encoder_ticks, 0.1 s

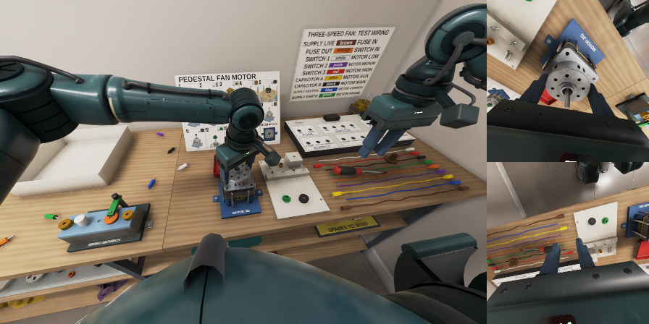R joints 114 80 -92 121 -75 107 -136, 336 -350 230, 0 0 -100, 1 100 0, 31. L joints 102 4 -101 94 93 -83 119, 418 -47 121, 14 8 -99, -50 87 -1, 75. Torso joints 382. Base. Head -10 45. Camera 110 -13 472, 70 -12 -71, -17 -99 0
3350,2963,1006,3430,1200,3265,501,31,3209,2095,898,3115,3106,1100,3398,75,382,0,0,2048,1940,2560

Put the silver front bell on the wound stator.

3350,2963,1006,3430,1200,3265,502,31,3207,2095,897,3115,3103,1101,3399,65,382,0,0,2048,1941,2560
